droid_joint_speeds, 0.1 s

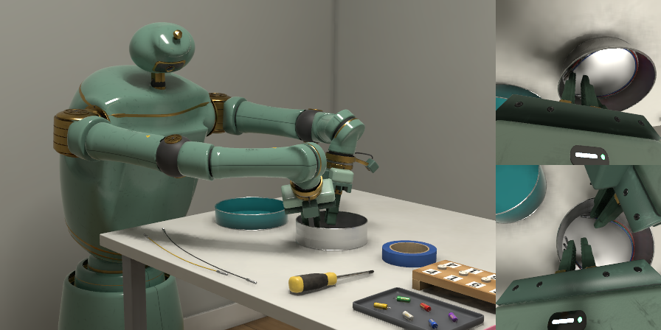R joints 105 -2 -71 27 -110 115 37, 669 11 41, -31 53 -79, 75 65 15, 12. L joints 108 14 -78 59 128 -116 -48, 673 78 39, -7 -14 -99, 75 -66 5, 12. Torso joints 112. Camera 1760 -1430 524, -65 73 -19, 75 66 -1

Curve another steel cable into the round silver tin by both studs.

[0.18, 0.23, 0.00, 0.50, 0.04, 0.22, 0.21, 0.89, 0.24, 0.07, -0.01, 0.22, 0.35, -0.24, 0.30, 0.89, 0.000]
